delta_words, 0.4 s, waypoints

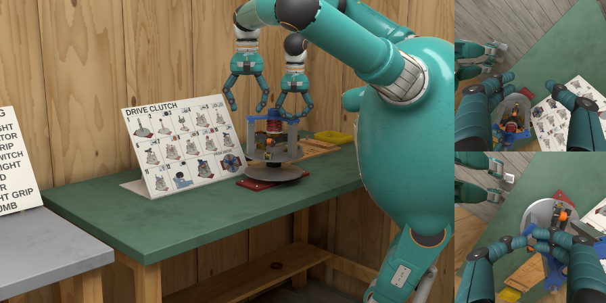R 211 378 1783, 1 100 1, -100 0 9, 6, tips 0 -12 130, 12 11 132, -12 12 132. L 50 288 1527, -1 100 1, -100 -1 9, 50, tips 0 34 145, 12 -33 147, -12 -33 146. Base. Camera 604, 0 26 96, 100 1 0

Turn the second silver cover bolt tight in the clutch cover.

R left 1 near 1 cw 53 close 6t500508496i500492496m500492496 L right 0 open 1t500500500i500500500m500500500 B500500500
